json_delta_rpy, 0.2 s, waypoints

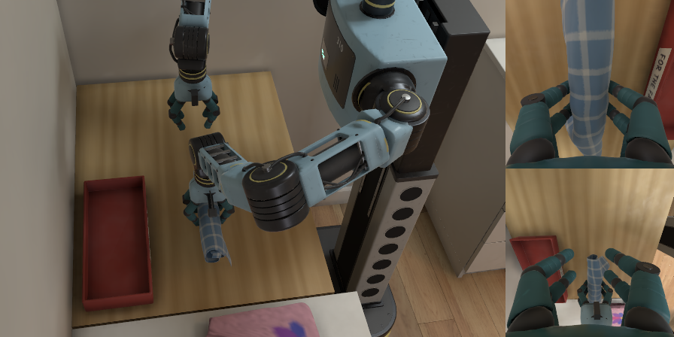R 409 -66 229, 0 0 -100, -100 2 0, 42, tips 18 -29 131, 19 29 131, -19 30 131, -19 -29 131. L 397 114 95, 0 0 -100, 100 -2 0, 37, tips 19 26 130, 19 -27 131, -19 -26 130, -19 26 130. Base. Camera 493 927 1230, -15 -63 -76, -98 17 5

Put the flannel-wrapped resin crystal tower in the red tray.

{"right": {"position": {"x": -0.3, "y": 0.0, "z": 0.1}, "middle": {"middle_x": 0.0, "middle_y": -0.1, "middle_z": 0.1}, "ring": {"ring_x": 0.0, "ring_y": -0.6, "ring_z": 0.0}}, "left": {"position": {"x": -0.2, "y": -0.1, "z": 0.4}, "rotation": {"roll": 0.1, "pitch": 0.1, "yaw": 0.0}, "grip": 0.19, "thumb": {"thumb_x": 0.0, "thumb_y": -11.8, "thumb_z": -3.0}, "index": {"index_x": 0.0, "index_y": 19.0, "index_z": -6.0}, "middle": {"middle_x": 0.0, "middle_y": 18.3, "middle_z": -5.4}, "ring": {"ring_x": 0.0, "ring_y": -18.6, "ring_z": -5.5}}}
